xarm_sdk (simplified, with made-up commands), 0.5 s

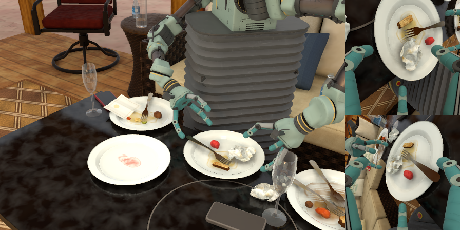R 263 337 82, -43 79 -44, 21 -38 -90, 134, tips 0 -75 146, 65 38 147, -65 38 147. L 108 512 70, 52 -38 -77, 62 -45 64, 115, tips 0 65 147, 57 -33 147, -57 -33 147. Camera 549 1342 724, -16 -85 -51, -98 18 1
right.set_servo_cartesian([263.4, 336.8, 82.0, -116.0, -0.1, 28.9])
right.set_gripper_position(799)
right.move_thumb(0.0, -74.8, 146.4)
right.move_index(64.8, 37.5, 147.1)
right.move_middle(-64.7, 37.5, 147.1)
left.set_servo_cartesian([108.2, 512.3, 70.0, 140.2, 0.0, 53.7])
left.set_gripper_position(687)
left.move_thumb(0.0, 65.2, 146.8)
left.move_index(56.8, -33.1, 146.6)
left.move_middle(-56.7, -32.5, 147.1)

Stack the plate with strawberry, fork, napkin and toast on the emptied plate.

right.set_servo_cartesian([255.0, 353.1, 46.7, -116.0, -0.1, 28.9])
right.set_gripper_position(801)
right.move_thumb(0.0, -75.4, 147.2)
right.move_index(65.0, 37.8, 147.0)
right.move_middle(-65.0, 37.8, 147.0)
left.set_servo_cartesian([124.7, 500.8, 36.9, 140.0, 0.1, 54.2])
left.set_gripper_position(689)
left.move_thumb(0.0, 65.4, 146.8)
left.move_index(57.2, -32.6, 147.2)
left.move_middle(-57.1, -32.6, 147.1)
